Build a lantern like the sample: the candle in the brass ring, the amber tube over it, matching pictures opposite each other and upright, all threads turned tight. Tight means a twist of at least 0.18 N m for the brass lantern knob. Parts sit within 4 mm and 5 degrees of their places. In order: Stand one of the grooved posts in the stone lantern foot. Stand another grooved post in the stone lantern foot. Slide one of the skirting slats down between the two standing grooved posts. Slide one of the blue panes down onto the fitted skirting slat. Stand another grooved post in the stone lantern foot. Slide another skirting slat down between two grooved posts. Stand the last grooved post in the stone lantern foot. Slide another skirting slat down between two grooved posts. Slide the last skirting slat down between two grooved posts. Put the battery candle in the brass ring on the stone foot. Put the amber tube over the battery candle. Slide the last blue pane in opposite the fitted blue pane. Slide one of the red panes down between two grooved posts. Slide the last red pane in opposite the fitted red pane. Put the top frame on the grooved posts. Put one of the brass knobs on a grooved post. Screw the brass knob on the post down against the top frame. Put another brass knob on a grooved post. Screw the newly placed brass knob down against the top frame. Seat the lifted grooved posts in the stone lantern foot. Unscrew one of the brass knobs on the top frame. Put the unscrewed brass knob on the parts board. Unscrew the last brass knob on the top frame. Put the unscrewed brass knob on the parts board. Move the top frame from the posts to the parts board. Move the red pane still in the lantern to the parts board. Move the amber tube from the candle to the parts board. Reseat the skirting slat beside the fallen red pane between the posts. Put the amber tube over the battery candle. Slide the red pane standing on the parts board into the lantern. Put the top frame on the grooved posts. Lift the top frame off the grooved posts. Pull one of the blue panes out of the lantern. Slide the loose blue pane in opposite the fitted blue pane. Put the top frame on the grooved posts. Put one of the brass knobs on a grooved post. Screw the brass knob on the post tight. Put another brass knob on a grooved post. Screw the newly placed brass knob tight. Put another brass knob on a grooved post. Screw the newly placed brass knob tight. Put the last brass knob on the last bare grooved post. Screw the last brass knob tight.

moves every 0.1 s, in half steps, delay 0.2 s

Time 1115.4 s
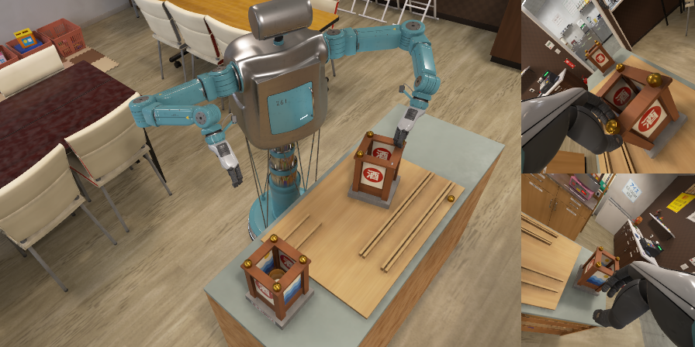C547 R455738469501600500541500409035t515522624i524572625m507571625e380704524 L610763525501600501554499584031t515476624i524430625m506430625e631705612

L497500501500418500500t501493499i499503500m500503500
L498500499500418500500t500496501i500503501m500503501
L501498498498428499500t500498501i501503501m500503501
L501498498498458499500t500499500i501504500m500498500
